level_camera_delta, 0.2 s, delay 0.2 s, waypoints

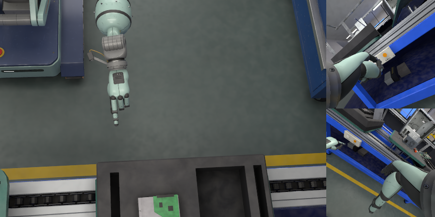R -389 1076 632, 0 100 0, 7 0 -100, 96, tips 15 -12 123, 21 106 124, 4 106 125, -13 107 122. L -31 1303 444, 11 83 -55, -13 56 82, 0, tips 32 -78 94, 28 -107 124, 5 -40 64, -10 -38 59. Camera 1849, 8 94 33, 100 -9 0

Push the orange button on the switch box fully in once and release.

R501500500 L499519402473496496500t501501500i501496498m500500501r500501501
